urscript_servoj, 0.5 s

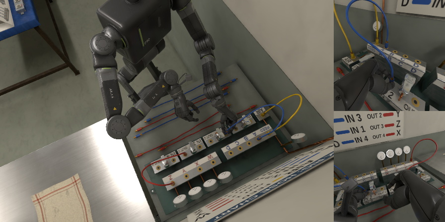R joints 67 40 -92 132 10 -106 158, 443 -136 180, 61 33 -72, 52 -85 5, 13, tips 15 27 124, 15 67 125, 6 43 74, -10 40 66, -22 39 60. L joints 37 4 -51 77 -6 -53 100, 591 -72 72, 35 -60 -72, -89 -45 -5, 1, tips 15 -36 125, 16 -59 126, 7 -45 63, -10 -44 55, -22 -42 50. Torso joints 390. Base. Camera 595 -443 1076, -29 24 -93, 76 65 -7
servoj([1.1750, 0.6986, -1.6144, 2.2980, 0.1805, -1.8447, 2.7538]) # right
rq_move(221) # right
set_thumb([0.015, 0.027, 0.124]) # right
set_index([0.015, 0.067, 0.125]) # right
set_middle([0.006, 0.043, 0.074]) # right
set_ring([-0.010, 0.040, 0.066]) # right
set_little([-0.022, 0.039, 0.060]) # right
servoj([0.6523, 0.0675, -0.8966, 1.3465, -0.0985, -0.9250, 1.7534]) # left
rq_move(252) # left
set_thumb([0.015, -0.036, 0.125]) # left
set_index([0.016, -0.059, 0.126]) # left
set_middle([0.007, -0.045, 0.063]) # left
set_ring([-0.010, -0.044, 0.055]) # left
set_little([-0.022, -0.042, 0.050]) # left
set_torso([0.390])
set_base([0.000, 0.000, 0.0000])

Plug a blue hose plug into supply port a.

servoj([1.1752, 0.6989, -1.6138, 2.2952, 0.1817, -1.8416, 2.7529]) # right
rq_move(223) # right
set_index([0.015, 0.066, 0.125]) # right
set_little([-0.021, 0.039, 0.060]) # right
servoj([0.6462, 0.0550, -0.8969, 1.3060, -0.1161, -0.8922, 1.7626]) # left
rq_move(255) # left
set_thumb([0.017, -0.062, 0.114]) # left
set_index([0.021, -0.033, 0.114]) # left
set_ring([-0.010, -0.043, 0.056]) # left
set_little([-0.022, -0.042, 0.051]) # left
